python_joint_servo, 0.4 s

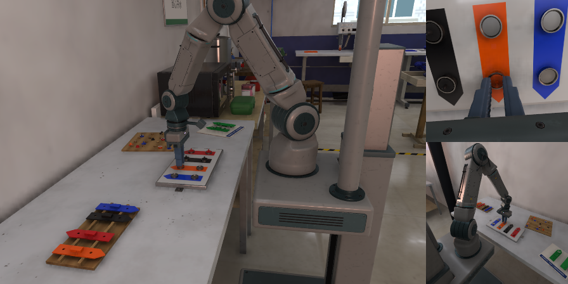R joints -24 26 -33 129 27 32 -29, 440 -32 39, 0 0 -100, 3 100 0, 14. Torso joints 486. Base. Camera 127 945 499, 18 -92 -36, -98 -18 -3
arm.servo_j([-0.417, 0.462, -0.579, 2.248, 0.478, 0.552, -0.502])
arm.gripper.move(0.014)
torso.move(0.486)
base.move(0.000, 0.000, 0.000)

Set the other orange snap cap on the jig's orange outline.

arm.servo_j([-0.415, 0.466, -0.659, 2.107, 0.434, 0.709, -0.372])
